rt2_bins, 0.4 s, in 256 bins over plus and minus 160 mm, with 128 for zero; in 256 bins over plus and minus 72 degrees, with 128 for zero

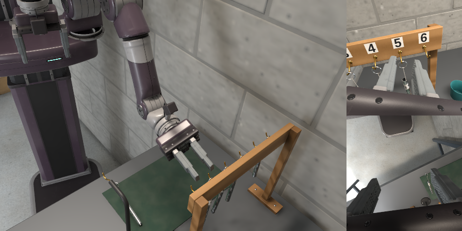R 282 53 378, 0 0 -100, 0 100 0, 94. L 693 326 263, 97 20 -13, 15 -93 -33, 30. Base. Camera 1062 65 810, -68 33 -66, 38 92 6

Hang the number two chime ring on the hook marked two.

0 128 128 128 128 128 128 0 84 104 112 177 156 120 173 128 128 128
